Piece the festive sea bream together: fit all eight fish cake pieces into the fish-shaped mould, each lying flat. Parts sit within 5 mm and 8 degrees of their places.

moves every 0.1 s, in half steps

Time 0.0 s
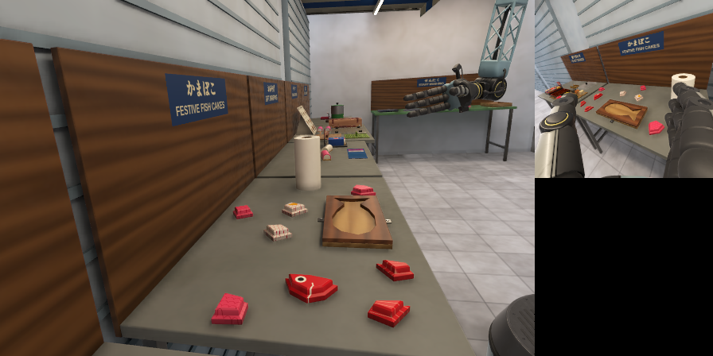C515 R634516525407507463466525590152t500408676i530590678m500590678r470590678e714398530

hold
B505500504
B518500515
B534501528
R493502498 B546502539
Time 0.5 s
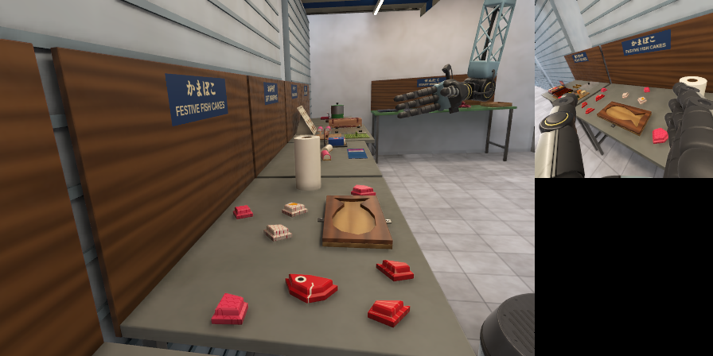C515 R621516519410507458460525588152t500408676i530590678m500590678r470590678e704398530

B551502543
R500500498 B549502540
B541501533
B527501522
hold
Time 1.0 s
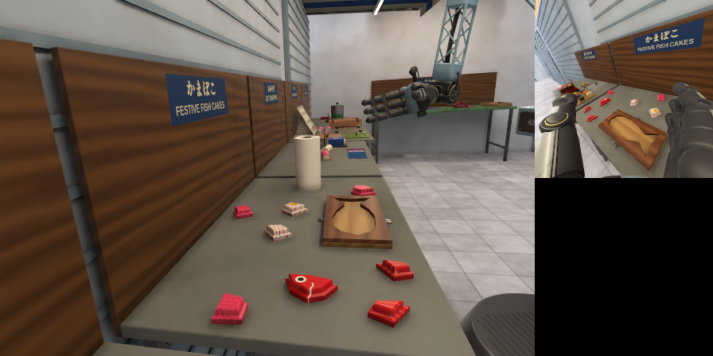C515 R593516505415507447450525583152t500408676i530590678m500590678r470590678e672398525

R507498503
R505498503
hold
hold
hold
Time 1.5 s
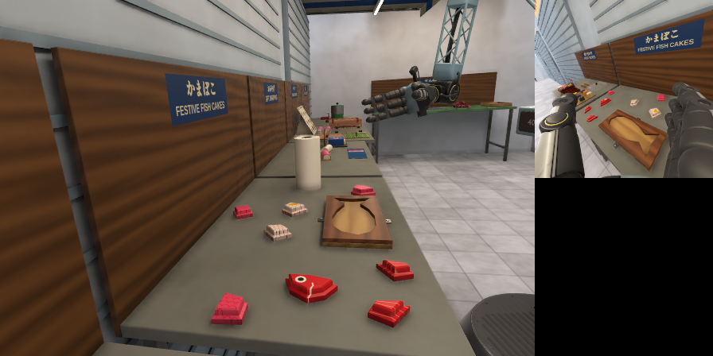C515 R594516506415507447450525583152t500408676i530590678m500590678r470590678e671399525

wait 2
Ri500501500r500501500
Ri500508497r500508497
Ri500517491r500517491
Ri500528483r500528483
Ri500523485r500523485
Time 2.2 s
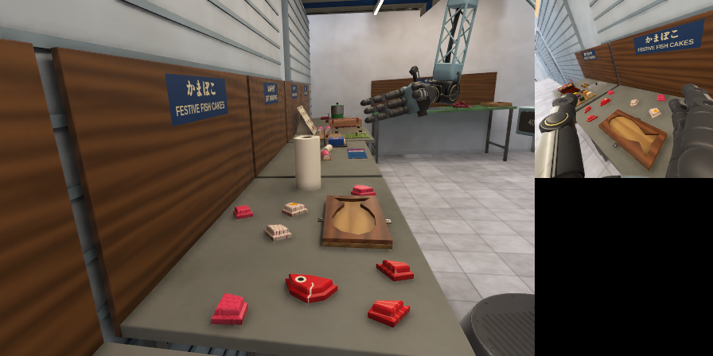C515 R594516506415507447450525583152t500407676i530607670m500590678r470607670e671399525

Ri500517488r500517488
Ri500508493r500508493
hold
hold
R493496493502498498500t500503500m500498500
